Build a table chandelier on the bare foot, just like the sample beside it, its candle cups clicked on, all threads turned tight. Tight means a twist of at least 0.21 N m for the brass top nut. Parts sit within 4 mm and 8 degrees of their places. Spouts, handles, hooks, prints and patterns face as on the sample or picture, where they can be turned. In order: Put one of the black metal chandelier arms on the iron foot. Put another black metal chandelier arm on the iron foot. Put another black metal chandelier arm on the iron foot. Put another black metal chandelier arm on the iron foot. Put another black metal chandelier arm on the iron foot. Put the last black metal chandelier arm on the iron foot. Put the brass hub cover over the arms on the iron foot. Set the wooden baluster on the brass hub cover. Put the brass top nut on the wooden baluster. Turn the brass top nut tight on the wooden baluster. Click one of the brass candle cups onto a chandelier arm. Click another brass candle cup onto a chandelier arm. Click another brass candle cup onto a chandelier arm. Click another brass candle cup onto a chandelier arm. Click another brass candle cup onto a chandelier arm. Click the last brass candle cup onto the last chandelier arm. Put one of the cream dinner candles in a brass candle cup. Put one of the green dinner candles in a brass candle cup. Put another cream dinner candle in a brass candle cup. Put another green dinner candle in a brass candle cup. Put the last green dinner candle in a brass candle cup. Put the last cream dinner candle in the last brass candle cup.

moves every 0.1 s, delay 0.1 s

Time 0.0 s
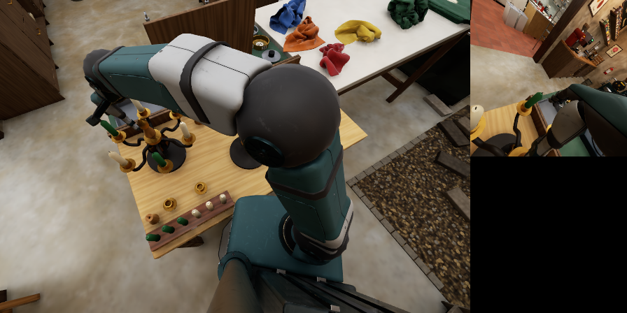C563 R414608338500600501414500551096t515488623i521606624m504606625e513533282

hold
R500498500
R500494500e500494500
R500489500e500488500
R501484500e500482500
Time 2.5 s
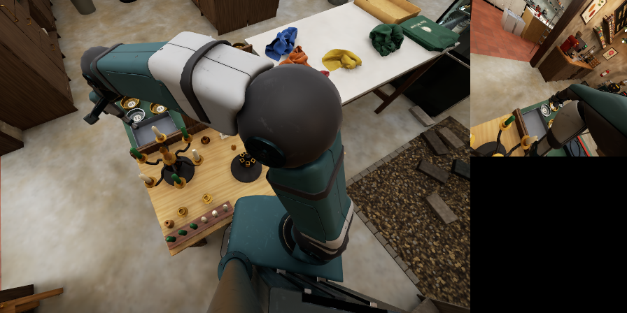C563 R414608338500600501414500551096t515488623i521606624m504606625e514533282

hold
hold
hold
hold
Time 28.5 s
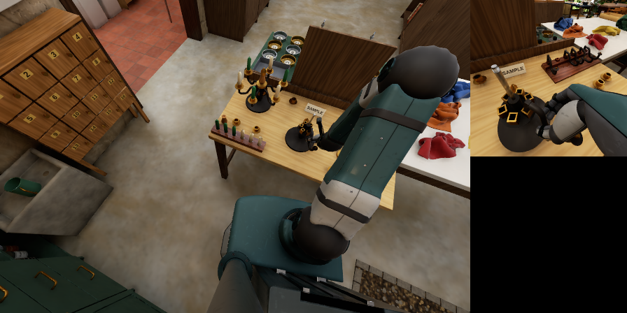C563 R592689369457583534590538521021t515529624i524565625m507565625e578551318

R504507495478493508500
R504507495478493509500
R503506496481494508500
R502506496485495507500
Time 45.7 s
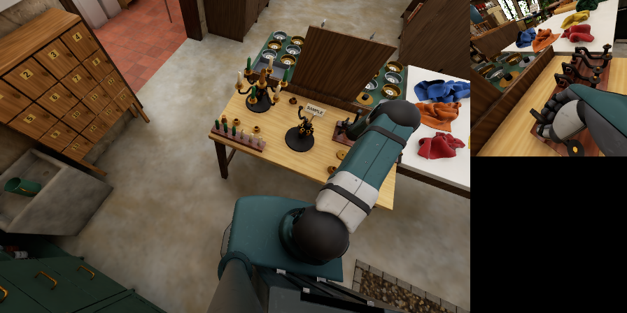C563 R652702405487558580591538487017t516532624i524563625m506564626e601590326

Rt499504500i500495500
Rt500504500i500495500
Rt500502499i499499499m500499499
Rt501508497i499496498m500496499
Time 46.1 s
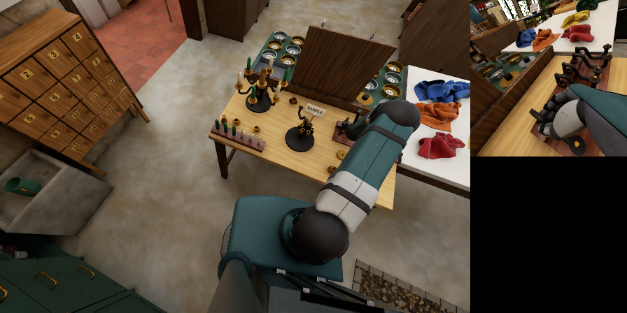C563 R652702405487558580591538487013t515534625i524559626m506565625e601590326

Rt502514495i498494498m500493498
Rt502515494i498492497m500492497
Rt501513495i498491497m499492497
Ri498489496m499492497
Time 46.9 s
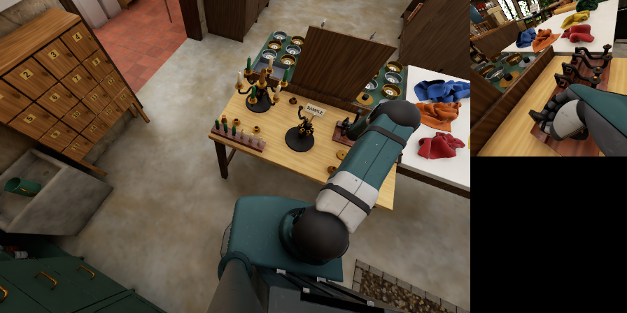C563 R652701405487558580591538487007t514539622i523559625m506563625e600589326

R496479499
R492474496t502510497i499492497m500494497
R480471490500499501500t502507498i499494498m500496498
R466471485501498501500t502509497i499493497m500495497
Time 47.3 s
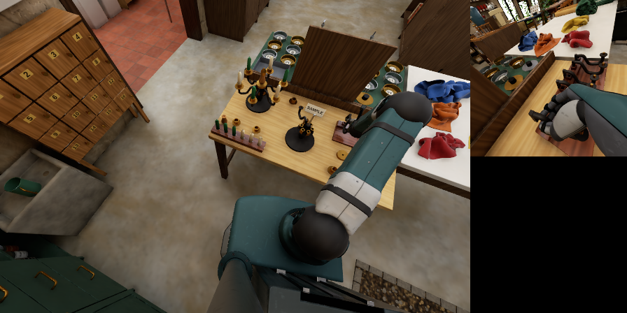C563 R647691403486558580591539488008t514538623i523558625m506562624e597578324

R458475481501497501500t503512496i499492497m500494498
R454480479500497501500t503514495m500493497
R452482479500496502500
R451483479500496502500i499491497
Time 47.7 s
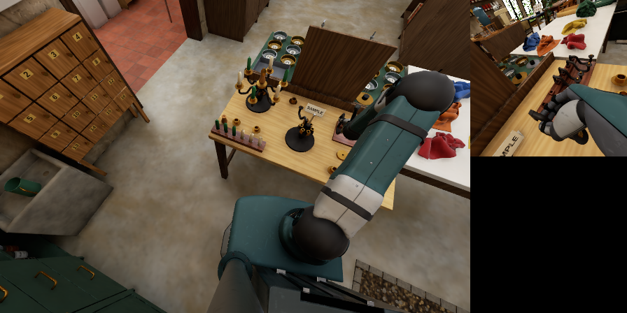C563 R629681393482557580591540492007t515538623i524558625m507562624e589562320

R451483479500496501500
R451484479501495501500
R451485479500495501500
R452488480500495502500
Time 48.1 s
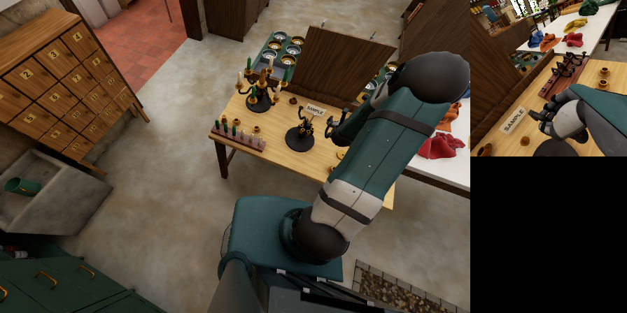C563 R608674383475556579591542499007t515538623i524558625m507562624e580551316

R459497483500495502500
R468506487500496501500
R481511494
R492513498
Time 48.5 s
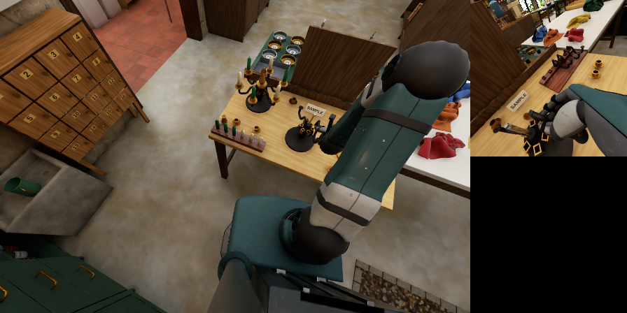C563 R595675377470556578590543503007t515538623i524558625m507562624e576549317

R497509500t503512496i498493498m499494498
R499503500500500500500t502509497i498495498m499496498
hold
Ri499494498
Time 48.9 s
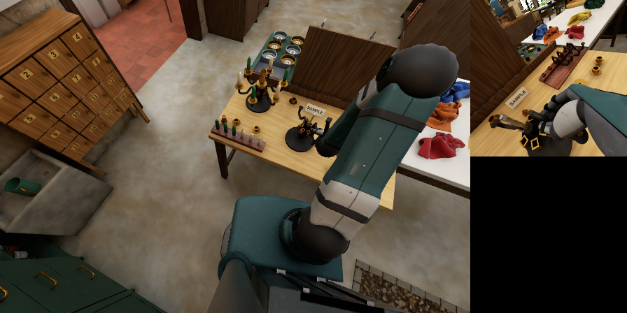C563 R594677376470555578590543504008t515537623i523558625m506562624e576551319

hold
hold
hold
R500494500
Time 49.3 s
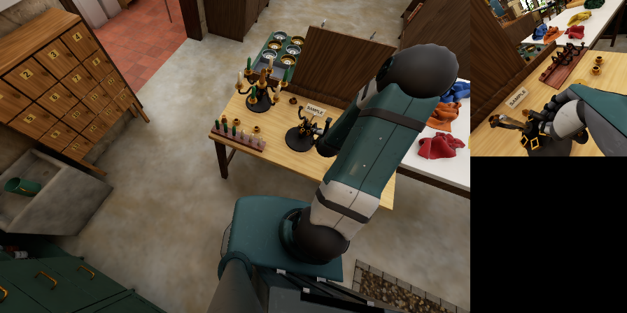C563 R594677376470555578590543504008t515537623i524558625m506562624e576551319

R500486500499499499500
R501475499499498498500
R504465496499498497500
R508458490498500497500
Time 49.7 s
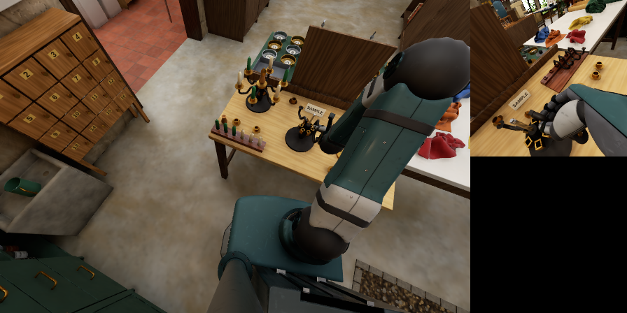C564 R595667376470557576591541505008t515537623i524558625m506562624e573543311

R513457484498501497500i499493497m500495498
R520466475498503497500t502511496i498492497m500494498
R525478469498505497500t503513496i498491497m500493498
R525489471498506497500t503514495m499493497
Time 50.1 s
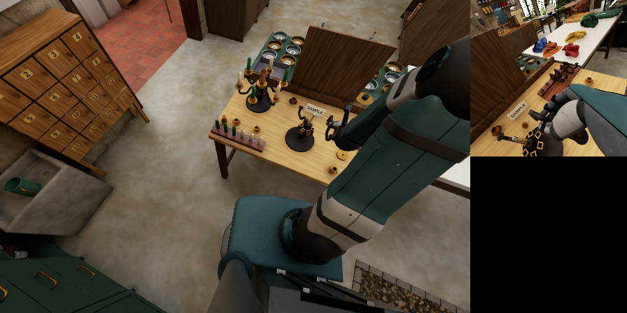C563 R603652366477561576593537499007t515537623i523558625m506562624e569531294

R520497475498505498500
R510500484t503515495i499491497
R500499495499499499500
R488499507499495498500
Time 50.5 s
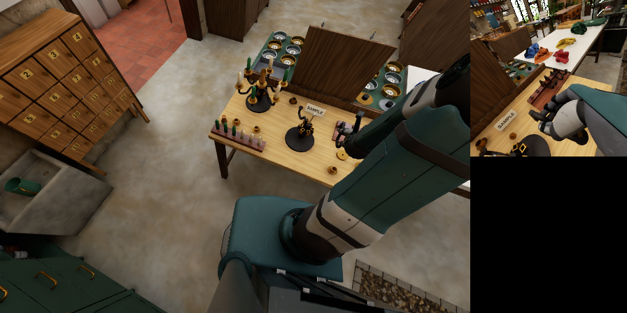C563 R608651359481563575594534495007t515537623i524558625m506561624e570530290

R478501516499491498500
R471507524498488497500
R469516527498486497500
R473529524498488497500
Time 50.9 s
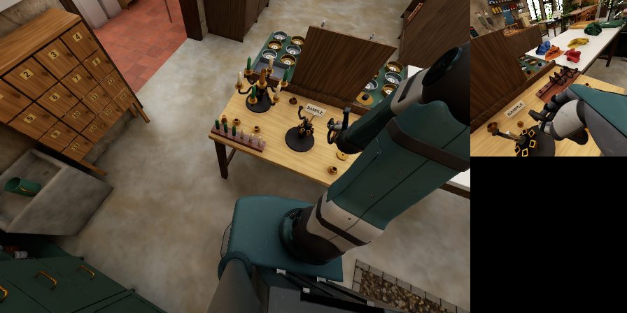C563 R597655367471566570595530511007t515537623i524558625m506561624e568532296

R480540518498490497500
R488542511499493497500
R493538505499495497500
R497528501499497498500
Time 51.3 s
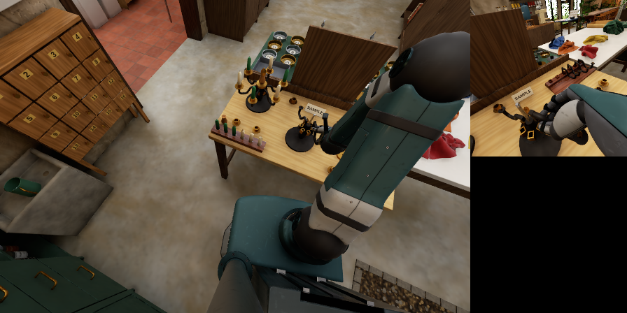C564 R590672372466569564594526521007t515537623i524558625m506561624e573545313

R499517500
R500507499
hold
Rt501514495i498490496
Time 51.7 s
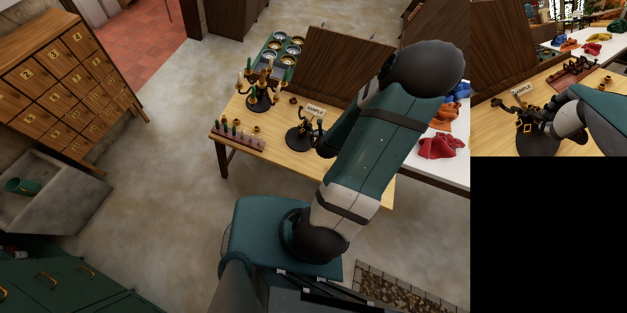C563 R590677372466569564594526522007t515537623i524558625m506561624e575548317

R500500500
hold
hold
hold
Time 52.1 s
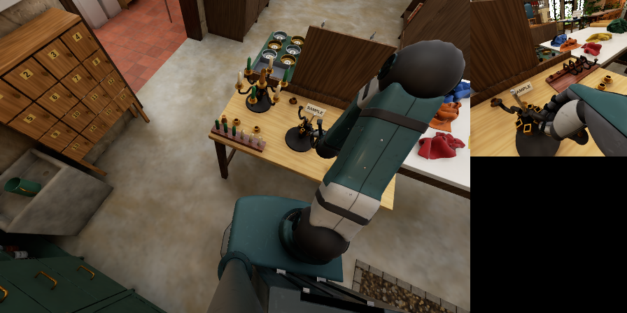C563 R590677372466569564594526522007t514537623i524558625m506561624e575548317

R501502500500499499500
R501505501
R500506501
R500505500
hold
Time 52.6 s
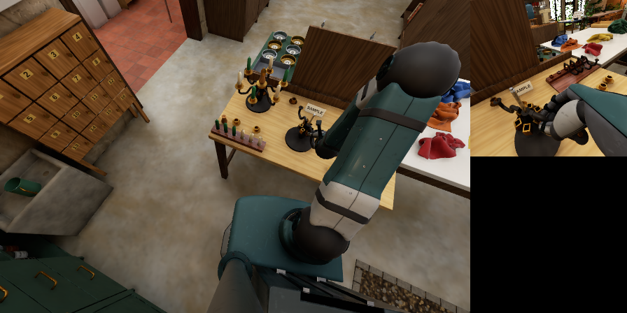C563 R590679373466570563594525523007t514537623i524558625m506561624e575550318

hold
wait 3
R500503500
R500505500
R500504500
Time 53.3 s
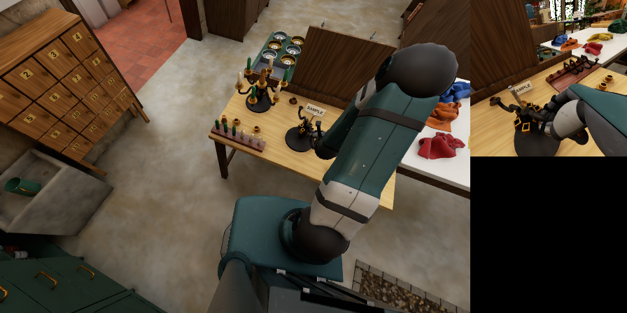C563 R590680373466570563594525523007t514537623i524558625m506561624e576552319

hold
hold
R500502500t502511496i499493497m500495498
R501504500t501504499i499498499m500498499
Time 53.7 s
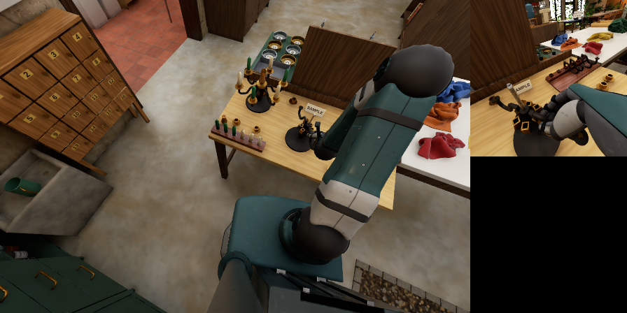C563 R590681373466569563594525523007t514537623i524557625m506561624e576552320

R501506500t500499500i500501500m500501500
R501508500t500499500i500502500m500502500
R501507501
R501504500
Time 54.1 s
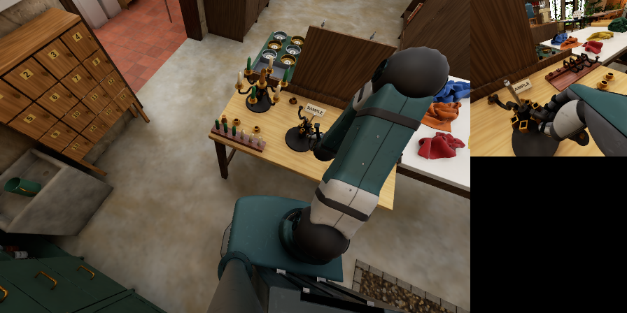C563 R591684373466570563594525523010t514536624i524559624m506563624e577555322

R500502500m500498500
R500501500m500496500
Rt500498500i500501500m500497500
Rt501497500i500502500m500499500
